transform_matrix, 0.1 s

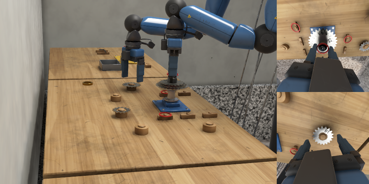R 511 -232 58, 0 0 -100, 44 -90 0, 94. L 415 13 136, 0 0 -100, -26 -97 0, 41. Base. Camera 835 1271 430, -22 -94 -27, -97 22 3
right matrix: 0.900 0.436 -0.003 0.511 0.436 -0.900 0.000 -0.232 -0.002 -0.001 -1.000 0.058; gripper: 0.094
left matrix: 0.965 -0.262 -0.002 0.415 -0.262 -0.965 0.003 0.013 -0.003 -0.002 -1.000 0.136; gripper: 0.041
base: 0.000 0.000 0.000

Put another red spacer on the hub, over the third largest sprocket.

right matrix: 0.900 0.436 -0.003 0.512 0.436 -0.900 0.000 -0.232 -0.002 -0.001 -1.000 0.054
left matrix: 0.965 -0.262 -0.002 0.415 -0.262 -0.965 0.002 0.013 -0.002 -0.002 -1.000 0.125; gripper: 0.028
